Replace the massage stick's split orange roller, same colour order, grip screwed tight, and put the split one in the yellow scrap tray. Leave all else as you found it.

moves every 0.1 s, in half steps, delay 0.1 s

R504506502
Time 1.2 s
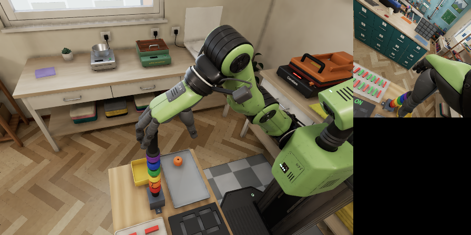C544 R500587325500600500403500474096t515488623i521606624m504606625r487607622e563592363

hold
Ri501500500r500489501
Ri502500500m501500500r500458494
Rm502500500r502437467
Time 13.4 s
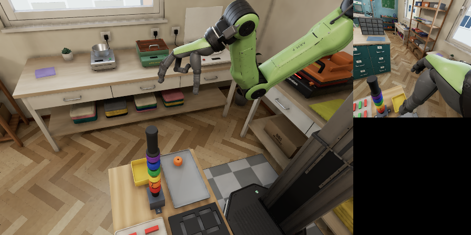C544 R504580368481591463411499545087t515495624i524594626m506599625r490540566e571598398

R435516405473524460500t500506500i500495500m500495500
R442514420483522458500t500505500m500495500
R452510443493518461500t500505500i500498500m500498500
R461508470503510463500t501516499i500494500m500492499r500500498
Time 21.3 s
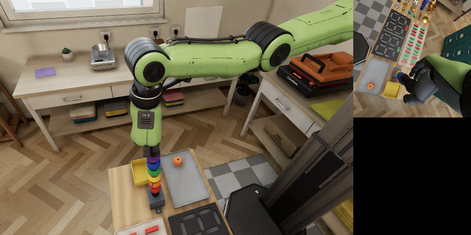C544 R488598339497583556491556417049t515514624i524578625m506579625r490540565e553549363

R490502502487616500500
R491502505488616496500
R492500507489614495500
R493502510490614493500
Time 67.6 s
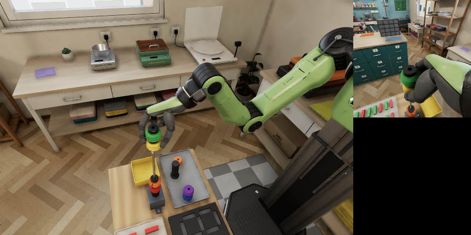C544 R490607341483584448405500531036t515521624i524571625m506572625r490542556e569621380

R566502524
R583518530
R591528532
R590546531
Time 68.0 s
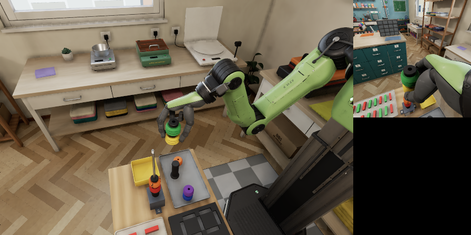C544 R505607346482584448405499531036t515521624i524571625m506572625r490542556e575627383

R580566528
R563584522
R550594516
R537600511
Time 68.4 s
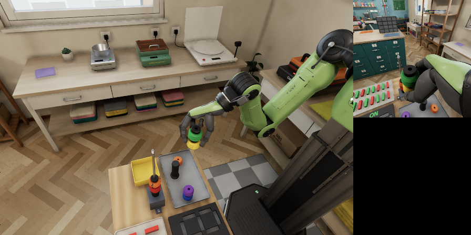C544 R520622352482584448405500531036t515521624i524571625m506572625r490542556e592639391

R529604510
R527606509501498498500
R527606509
R523604507500498500500
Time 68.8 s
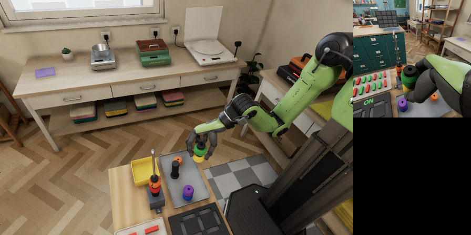C544 R527644354484584448405500530036t515521624i524571625m506572625r490542556e611647399

R517602506
R512596504500498500500
R506590501500498500500
R502588501t502515497r500501499
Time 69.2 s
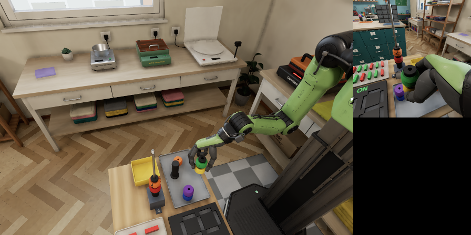C544 R530665356485584448404500529036t515521624i524571625m506572625r490542556e625648404

R500588500500498500500
R502590501
R500586500
R499580502
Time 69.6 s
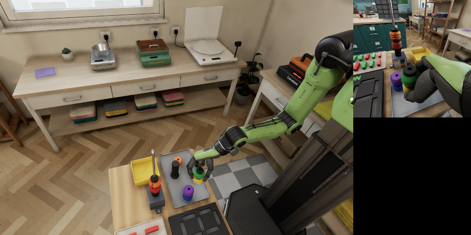C544 R531684356485584447404501528036t515521624i524571625m506572625r490543555e629649405

R499568502
R499546502
R500526500t501511498i500495499m500495498
R500512500t500504500i500498500m500498500
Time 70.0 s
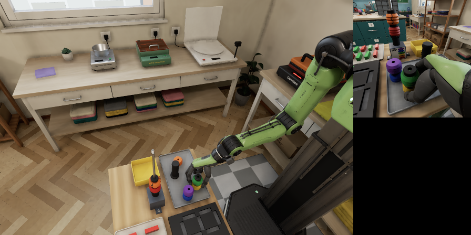C544 R530696356486584447404501527036t515521624i524571625m506572625r490543555e629649404

Rt500499500i500501500m500501500
R500504500500500500500t500498500i500502500m500502500
R500504500t500497500i500503500m500503500
Rt500496500i500504500m500504500
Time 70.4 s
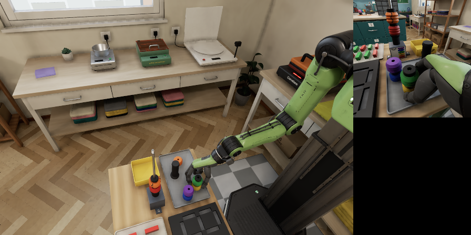C544 R530697356485584447404500527040t516519624i524573625m507574625r490543555e629649404

Rt500495500i500506500m500506500r500498505
Rr500499505
Rr500499505
Rr500499506
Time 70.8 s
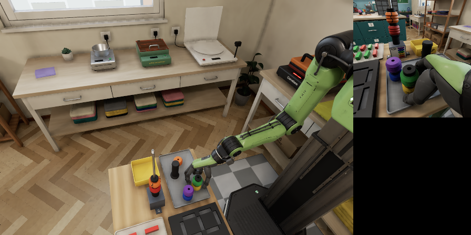C544 R531697356485584447404500527051t515514624i524579625m507580625r490542560e629649404

hold
Rr500499504
hold
hold
R502480510
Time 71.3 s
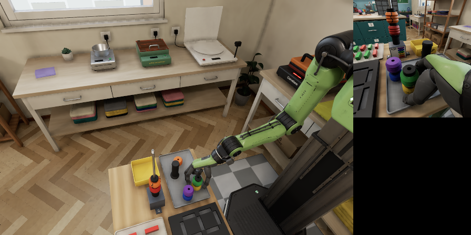C544 R531697356485584447404500527052t515513624i524580625m507580625r490540566e629649404

R505454518500502500500
R507430521500504500500
R507414521500504500500
R505406516500504500500
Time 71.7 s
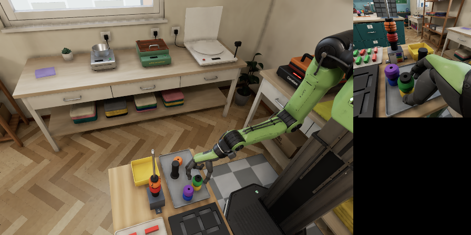C544 R531685360484584448405500530052t515513624i524580625m507580625r490540566e631648409

R504410506500504500500
R503426504500504500500
R502446501
R500472500
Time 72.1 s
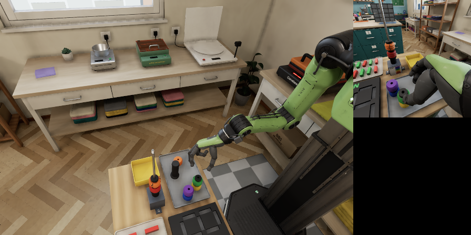C544 R532668362482584448405500532052t515513624i524580625m507580625r490540566e629648411

hold
hold
hold
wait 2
R501504498
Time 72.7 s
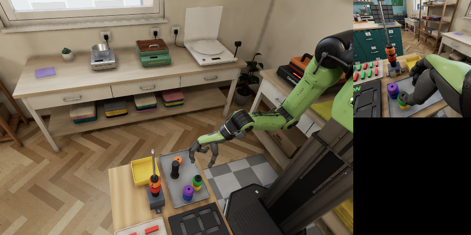C544 R532664362482584448405500533052t515513624i524580625m507580625r490540566e628648411

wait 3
Rt499499500i499502500
Rt500494501i498508501m499491497
Rt500485501i495517501m498474481
Rt500479499i494520499m499467462
Rt500482497i494516497m501478458
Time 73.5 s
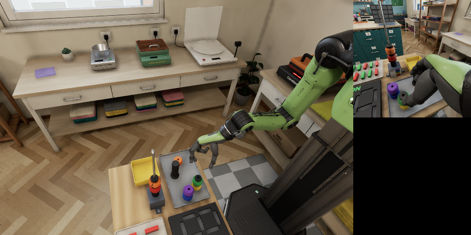C544 R532665362482584448405500533057t515506626i522590627m505567619r490540566e628648411

Rm501491472
Ri498503499
Rt500498500m500499496
hold
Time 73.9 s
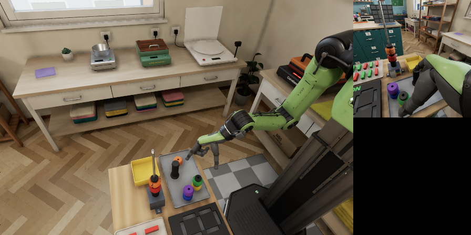C544 R532665362482584448405500533072t515488623i516606624m506544576r490540566e628648411

R493500496t500513502i500495502
R470490492504498500500t500517502i500489502
R444482488510496498500t500514501i500489501
R419472484514496498500t500510500i500488500
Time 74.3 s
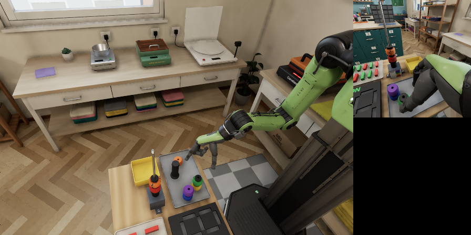C544 R530664361482584449405499532058t515499625i515599626m506544575r490540566e625648410

R404466482515494496500t500510500i500490500
R398464481517494497500t500512500i500489500
R400464482515492496500t500511500i500489500
R403466479515492496500t500503500i500490500
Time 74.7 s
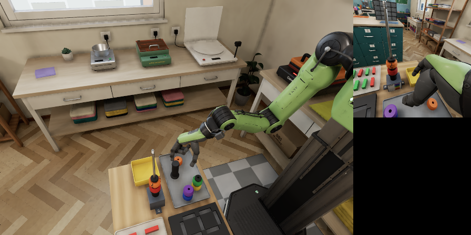C544 R510657358486590458404498528037t515513625i516584626m506544575r490540566e603645401

R412472474513490497500t500502499i500497499m500500499r500500499
R436486466509488500500t500498500i500499500r499500500
R459500457506486501500t500499500i500498500r499500500
R474514445502484501500t500504499i500493499m500500499r500500499
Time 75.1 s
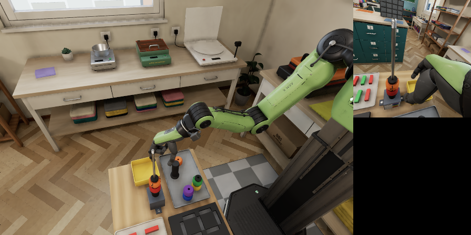C544 R492651352491594466402498520028t515517624i516577625m506544574r490540566e584635392

R482524442500484500500t500501500i499500500m500500501r501500500
R491528455500488500500t500505500i500497500m501500500
R495524473499494502500t500500501i499500500m500500501r500500501
R499514488i499500500
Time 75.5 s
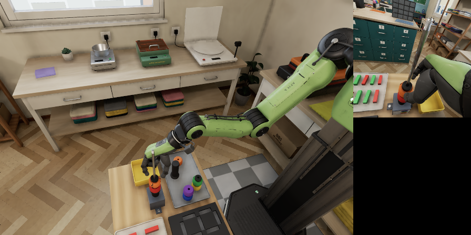C544 R488655341495594467400498509025t515519624i515574625m506543574r490540566e580632384

Rt500499500i500501500
R500504500500500500500i500501500
Rt500507499i500495500
Rt500506500i500496500
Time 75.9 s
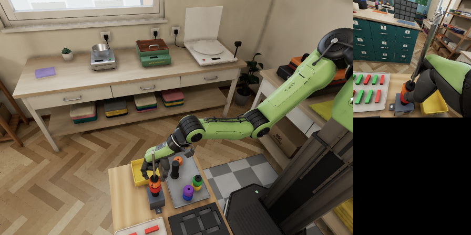C544 R488657340495594466400498508024t515519625i515574625m506543574r490540566e581632383

Rt500505500i500496500
Rt500504500i500495500
Rt500505500
R500502500t500502500i500495500
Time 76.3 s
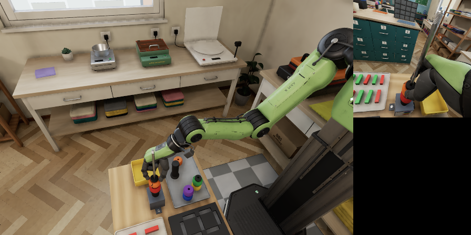C544 R488657340495594466400498508015t515526625i515568625m506543574r490540566e581632383

Rt500502499i500498499
Rt500506498i500494498m500500499r500500499
Rt500511497i501491497m500500497r500500497
Ri501491498
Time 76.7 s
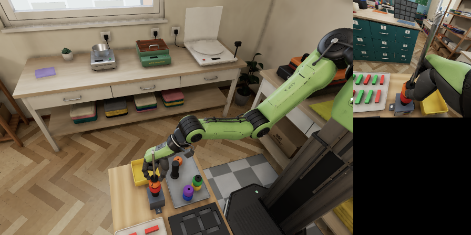C544 R488657340495594466400498508013t515527624i515566625m506543574r490540566e581632383

Rm500500497r500500497
Rt501510498m500500497r500500497
Rm500500497r500500497
Rm500500497r500500497
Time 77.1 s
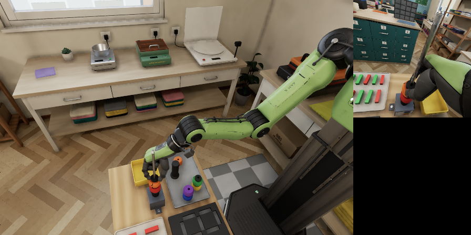C544 R488657340495594466400498508012t515528624i515566625m506544570r490540562e581632383

hold
R500494500m500500497r500501497
R500470500
R498444499t500509498m500500497
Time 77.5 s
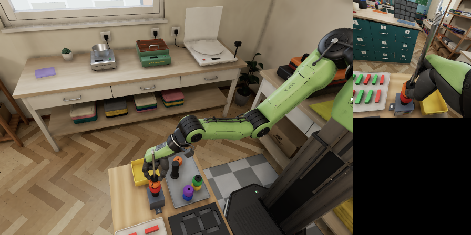C544 R488656340495594466400498508012t515528624i515566625m506544567r490540558e581632383

R500426500r500501499
R500418500t500508498i501493498m500501498
R498412499t500505499i501495499r500502499
R500412500t500504499i501497499m500501501r500501501
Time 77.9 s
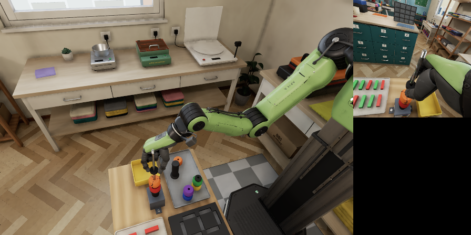C544 R488641340495594466400497509012t515528624i515566625m506544564r490542557e577628382

R500414500m500500502r500500502
R500414500500500500500m500500502r500499502
R500414500m500499502
R501422503500502500500
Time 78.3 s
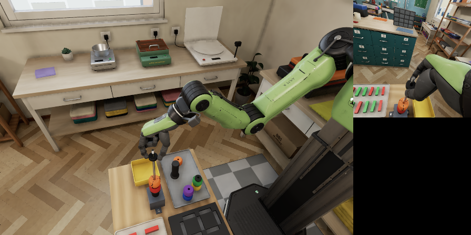C544 R488622340494594466400497509013t515527624i516566625m506545565r490542558e570622379

R505442512500504500500
R514466527501506498500
R527488549500512500500
R538506568500520500500
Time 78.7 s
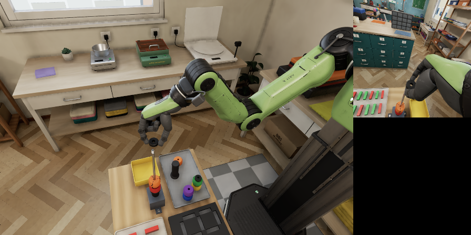C544 R490608344493594466401498513013t515527624i516567625m506544566r490542558e566618381

R545520585500524500500t500505499i500495499r500500501
R547534590501528498500t500507499i500494499
R545552585501528498500t501508498i501492498m500501499r500500499
R540568573500524500500t501509498i501491498m500501498r500501498
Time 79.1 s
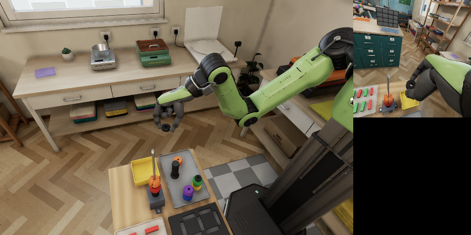C544 R499613362487594468405498531012t515528624i515567625m506544566r490542559e573627395

R532584561500520500500t501508498m500501498r500501498
R526594551501516498500t500504499i500495499
R522602542501510498500t500503499i500496499m500500501
R518604536500506500500r500499501
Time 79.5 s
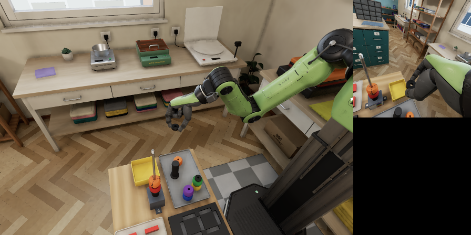C544 R505628374483594470410498543013t515528624i515566625m506545564r490543557e583635407

R517606533500504500500t501504499m500499502r500499502
R518604531500504500500
R515598528500500500500
R511592519
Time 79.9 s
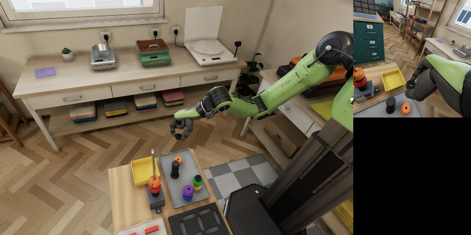C544 R509650381482594471411498546013t515527624i515566625m506544566r490542559e598641418

R507582512500496500500
R504572506500494500500
R502568501500494500500
R502570501500494500500
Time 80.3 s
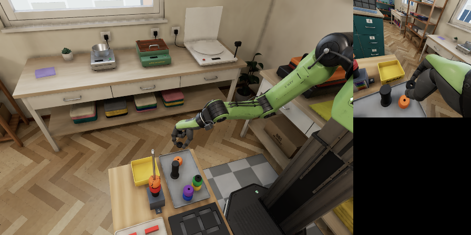C544 R511668385483594470410498544013t516527624i515566625m506544566r490542559e606642422

R501570498500494500500
R501568498500494500500
R501562498500494500500
R501550498
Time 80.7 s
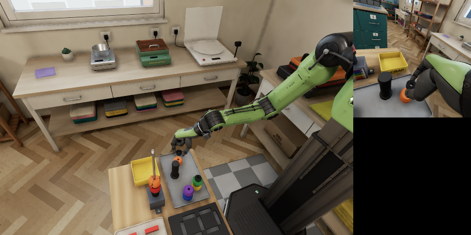C544 R511684385485594469408498539013t516527624i515566625m506544566r490542559e610644420

R501528498500498500500
hold
hold
Rt499504499m500500501r500500501
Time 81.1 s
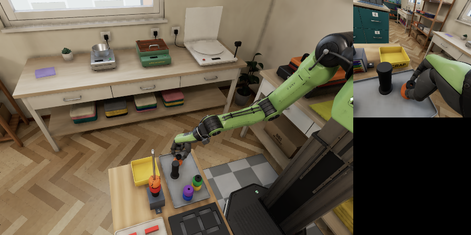C544 R511689385485594469407498538013t516527624i515566625m506544566r490542559e610644420

hold
R499504497
R500512496500498500500
R500518491500496500500
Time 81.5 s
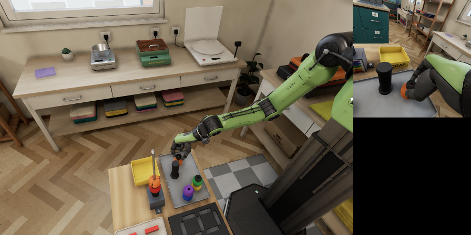C544 R511689385485594469407498538013t515527624i515567625m506543567r490542560e610644420

R501516494
R499510497t501503500i501497500
Rt500501500i500499500
R501504498t500499500i500501500
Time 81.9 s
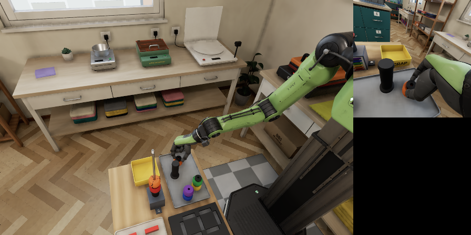C544 R511691384486594469407498536013t515527624i515567625m506543567r490542560e610644418

Rt500497500i500502500
Rt500496500i500503500
Rt500495500i500505500r500500501
Rt500495500m500499503r500499503
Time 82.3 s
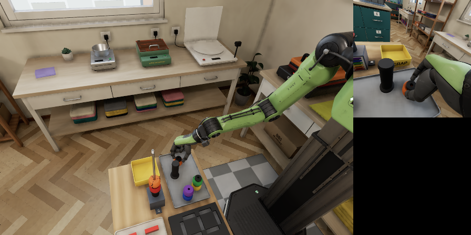C544 R511691384486594469407498536019t514523624i515571625m506544567r490542560e610644418

Ri500503500m500500505r500499504
Rm500500506r500499504
Rr500499503
hold
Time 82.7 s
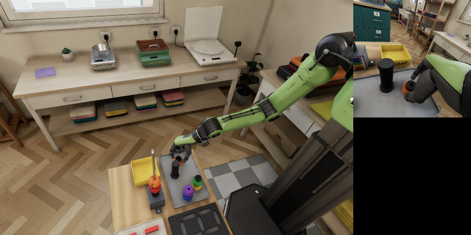C544 R511692384486594469407498536024t514520624i515574625m506543573r490541564e610644418

Rr500500501
hold
Rm500500501
hold
R500498500
R504480506500504500500
R509460513500508500500
R511440519500510500500
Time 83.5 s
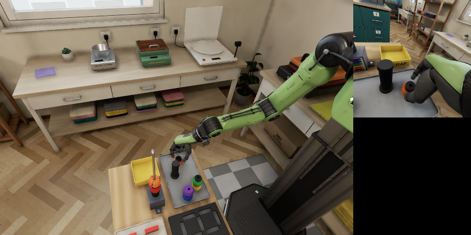C544 R511689385486594469407498537024t514520624i515574625m506543574r490540566e610644419

R512426517500512500500
R508420511500512500500
R505426507500512500500
R503442504500510500500
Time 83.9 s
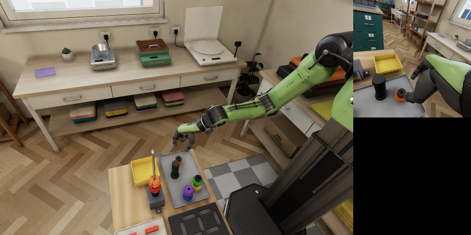C544 R513672389482594471411497546024t514520624i515574625m506543574r490540566e609642426

R502462501500506500500
R501484498
hold
hold
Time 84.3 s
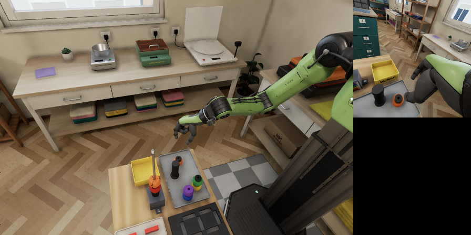C544 R514664390481594471413497550024t514520624i515574625m506543574r490540566e607641427

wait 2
Rt501498501i500503501m500500502
Rt500490502i501512502m499500514
Rt500479501i502521501m498516536
Rt500474499i504523499m498546546
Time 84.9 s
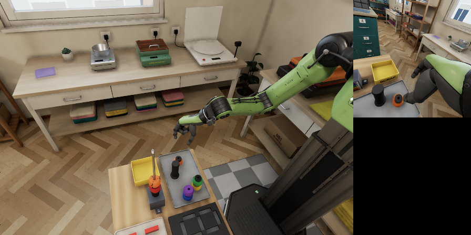C544 R514664390481594471413497550042t515509626i516587627m505545593r490540566e607641427

Rt501479497i507518497m499559532
Rm502540511
Ri504505499m502522501
hold
